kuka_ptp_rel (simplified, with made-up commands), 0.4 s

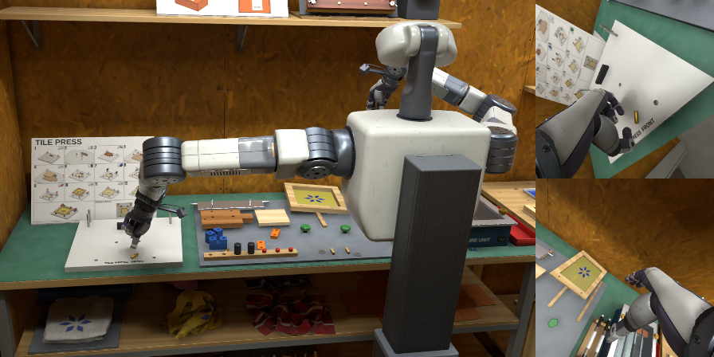R joints 91 33 -67 97 -119 94 -124, 612 -125 405, 0 0 -100, 100 0 0, 96, tips 15 -12 123, 21 106 124, 4 106 125, -13 107 122, -28 104 102. L joints 41 88 -76 85 58 -31 10, 419 669 59, -18 41 -89, -98 1 21, 14, tips 17 -26 106, 17 -68 107, 7 -43 74, -10 -40 66, -22 -39 59. Torso joints 821. Base. Camera -1130 549 869, 92 -17 -36, -17 -99 4

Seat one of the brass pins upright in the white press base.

L: PTP_REL {A1 0.21, A2 -5.30, A3 1.28, A4 2.18, A5 -18.22, A6 -19.32, A7 21.46}
L: GRIP(11.7)
L: SET_thumb({thumb_x 0.0, thumb_y -4.9, thumb_z 0.9})
L: SET_index({index_x -0.3, index_y 0.2, index_z 1.2})
L: SET_middle({middle_x 0.0, middle_y 0.0, middle_z 2.0})
L: SET_ring({ring_x 0.1, ring_y -0.3, ring_z 0.7})
L: SET_little({little_x 0.0, little_y 1.0, little_z 1.0})
